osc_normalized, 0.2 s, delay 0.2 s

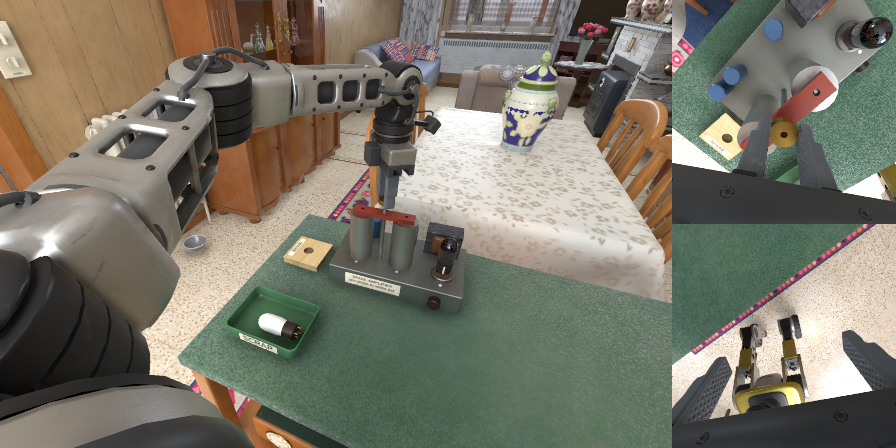R 370 -162 1257, 0 0 -100, 0 -100 0, 110. L 550 378 984, 0 0 -100, -53 -85 0, 25. Base. Head 45 35. Camera 102 62 1300, 57 58 -57, 71 -70 0

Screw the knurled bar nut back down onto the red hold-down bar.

[0.000, 0.000, 0.000, 0.000, 0.000, 0.000, -1.00, -0.003, 0.003, -0.029, 0.000, 0.000, 0.000, 0.72, 0.000, 0.000, 0.000, 0.000, 0.000]
